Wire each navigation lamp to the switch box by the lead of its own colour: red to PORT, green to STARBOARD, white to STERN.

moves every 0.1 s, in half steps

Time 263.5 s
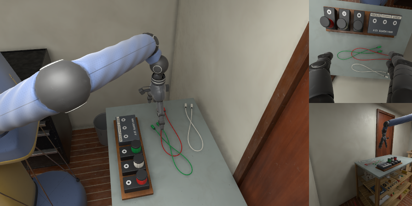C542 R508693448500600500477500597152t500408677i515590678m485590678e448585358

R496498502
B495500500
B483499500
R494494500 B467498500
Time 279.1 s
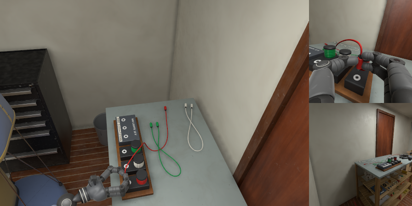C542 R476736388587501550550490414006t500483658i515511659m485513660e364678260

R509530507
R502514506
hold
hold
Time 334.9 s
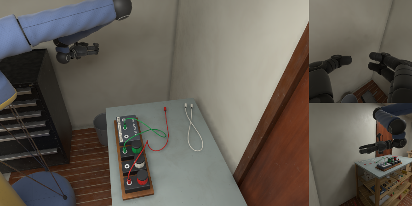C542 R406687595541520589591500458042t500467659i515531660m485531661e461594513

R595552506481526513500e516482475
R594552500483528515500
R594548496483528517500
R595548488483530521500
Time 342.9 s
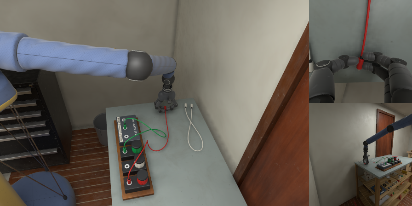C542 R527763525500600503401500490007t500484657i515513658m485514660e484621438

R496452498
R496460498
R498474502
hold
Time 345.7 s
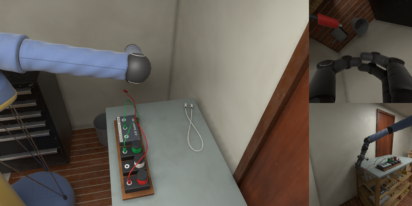C542 R453745587479585548421456543000t500493653i515506655m485504654e483630446

R396498565519514521500t500507497i500493499m500494499
R400490557519514521500t500508497
R436490532513508515500t500508496i500493498m500493498
R475492512t500509495i500493497m500492497
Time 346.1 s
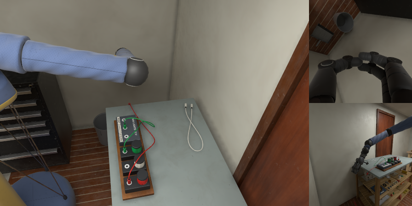C542 R434744599473576559432442545000t500494655i515504656m485503656e481638449

Rt500510495i500492497
R498498498502500500500m500492497
Rt500506497i500495498m500495499
Rt500503498i500498499m500498500
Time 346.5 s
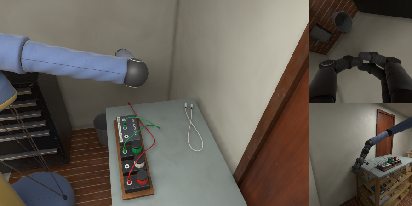C542 R434744599473575560433441544000t500494656i515504657m485503657e481638449

Rt500499500i500501501m500501501
Rt500497502i500503502m500503502
Rt500497501
hold
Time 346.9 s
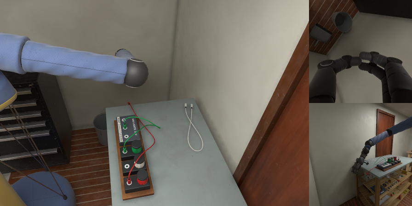C542 R434744599473575560432441544000t500490658i515506660m485506659e481638449

Rt500499500i500501500
R505496490t500496501i500505501m500505501
R514494475t500486502i500515501m500516501
R525492458496498496500t500478502i500523501m500524501
R535490448491496493500t500480502i500521500m500521500
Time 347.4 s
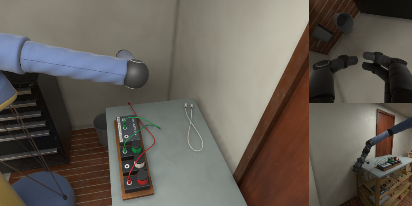C542 R437744594473576559432442544018t500478659i515519661m485519660e482637444

R542488441485488491500
R550486433479478487500i500505499
R553484426477468486500t500499500e508454501
R557484422477462484500t500501498e508450503
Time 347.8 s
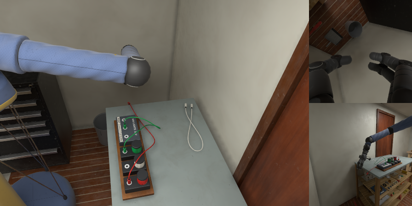C542 R446742582473584548423452541043t500466660i515531660m485532660e483629440

R561482418477462484500e506456504
R560484416477462484500e504464500
R562482414479462483500e504464500
R560482414481462481500e504466498
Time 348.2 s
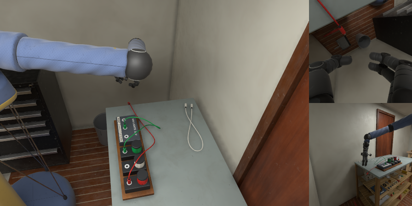C542 R461739561474593525408468522042t500467658i515531660m485532660e485620438

R560480414483462479500e504468496
R560480416483462479500e501472490
R558482416484460477500e501476486
R556482416486458475500e501474480
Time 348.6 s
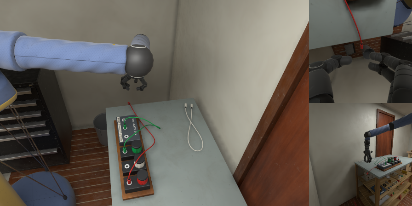C542 R473736545482598511402482501042t500467658i515531660m485532660e485614433

R553482420490458477500
R547486429495460478500
R540492437497466484500
R533496450499476490500
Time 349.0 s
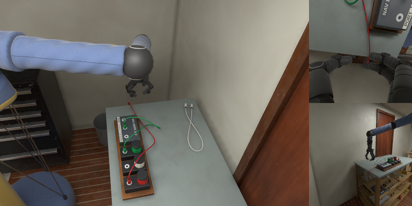C542 R485734527497600503405498470042t500467658i515531660m485532660e485610424

R524506464500488494500
R511514479
R501510492
R500502498
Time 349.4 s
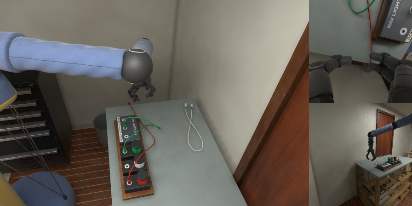C542 R489736522499600503406500465042t500467658i515531660m485532660e484611420

hold
hold
hold
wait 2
R498498498
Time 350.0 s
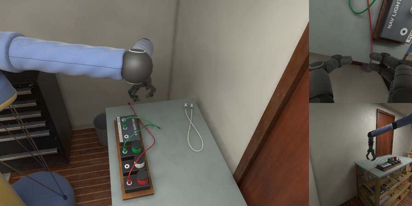C542 R489737522499600503406500465042t500467658i515531660m485532660e484611419

hold
hold
hold
R487500511t500501500m500499500
R478502524498500498500t500505499i500497499m500496499
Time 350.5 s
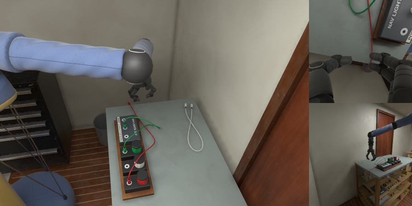C542 R488737523499600503406500465042t500467658i515531660m485532660e484611420

R466508536494500498500t500502500i500499500m500498500
R461512545488504497500t500506498i500495499m500495498e504506588
R452518555480506495500t500499501i500500501m500500501e502506626
R448520562474508494500i500500501e494514651
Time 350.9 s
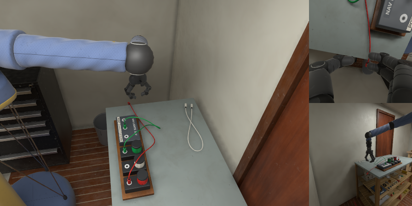C542 R482739530500600496406499467034t500472657i515528659m485528659e485612438

R448526562469510492500e483534662
R452526559469510492500m500501500
R453534551470510494500e463528661
R459534545472508494500e455508659
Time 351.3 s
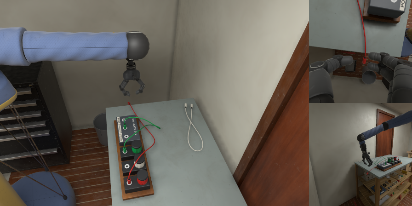C542 R472746543504597475403497474037t500470659i515529660m485529660e480618471

R467532540474508494500e448498650
R472530534478508493500e446500628
R478528526484506495500e453510601
R483522515492502497500e467508568
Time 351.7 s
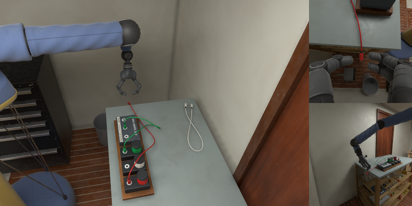C542 R466753551505591458402496481038t500469659i515529660m485530660e470617498

R489516509496500498500e477504542
R494504504e486498527
Re491494517
hold
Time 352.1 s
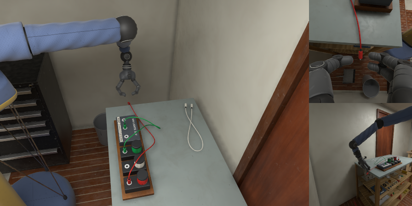C542 R464757553505589455402496481038t500469659i515529660m485530660e467616504

hold
hold
R498504496t500505500i500495500m500495500e495502508
R497510492t500504498i500497499m500497499e493500515
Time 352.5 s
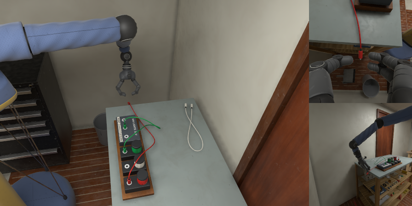C542 R464757553505589455402497481037t500470659i515529660m485530660e467615505

R497516490498498500500t500503500i500497500m500497500e489502517
R499522488496496500500t500503499i500497499m500497499e485508521
R499528486496494502500t500508496i500493497m500493497e487518519
R499532484494494502500t500500499i500498500m500498500e485528519
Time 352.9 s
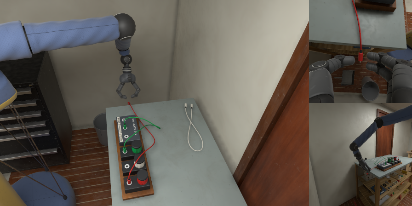C542 R464762550506588453402495479025t500476657i515524659m485524659e465616508

R499532482492492503500t500504499i500495499m500495499e482532525
R499528484492492503500t500496503i500503502m500502502
R499524486492492503500
R499518490494494500500
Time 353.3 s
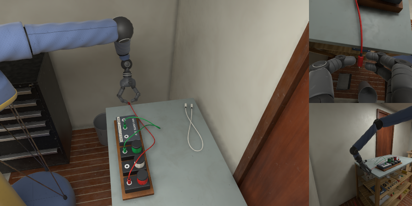C542 R465769547506585448404491474025t500475658i515523660m485523660e462621512

R497512492
R498506494500498500500
R498502496
hold
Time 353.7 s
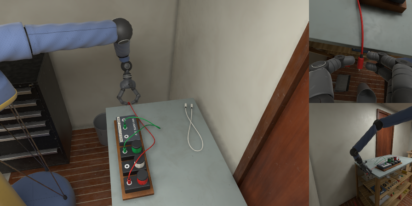C542 R465772546507585448404491472027t500474659i515524660m485524660e461623513

hold
hold
R498496496t500506500i500495500m500495500
R498496496500498500500
Rt500506500i500495500m500495500
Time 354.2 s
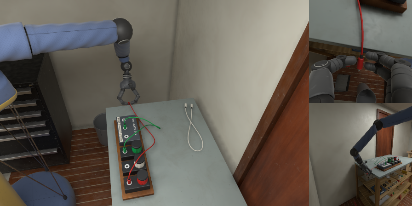C542 R465772546507585448405491472020t500478659i515521660m485521660e461623512

Ri500495500m500495500
Rt500502500i500495500m500495500
Rt500503500i500495500m500495500
R496498498t500503500i500495500m500495500
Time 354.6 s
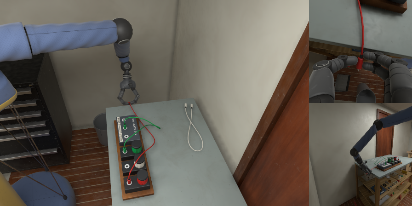C542 R465772546508585448405491471011t500482659i515515660m485515660e461623513

Rt500499500i500495500m500500499
Ri500498500m500501499
Rt500506496i500496497m500494497
Rt500513493i500492495m500489496
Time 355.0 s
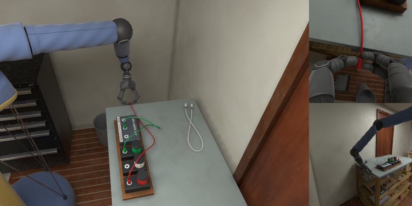C542 R465772546508585448405491471009t500482658i515512660m485514659e461623513

R498494498t500517490i500488493m500486493
R498488498
R498482500m500487493
R498474500
